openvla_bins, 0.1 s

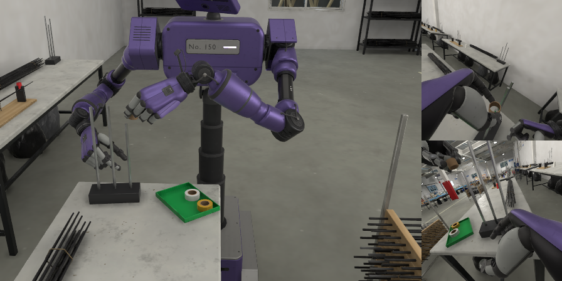R -445 104 2004, 78 60 16, -11 38 -92, 51, tips 26 28 217, 26 135 220, 11 76 130, -17 70 116, -37 68 104. L -319 -118 1709, -63 44 64, 57 -31 76, 21, tips 26 -49 218, 27 -112 219, 12 -79 109, -18 -76 98, -39 -73 89. Camera 978, 1 -92 -39

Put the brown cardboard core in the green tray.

128 128 128 128 128 128 77 128 128 128 128 128 128 128 128 128 128 128 128 128 128 128 142 137 131 128 128 127 8 128 128 128 128 128 128 128 128 128 128 128 128 128 128 128
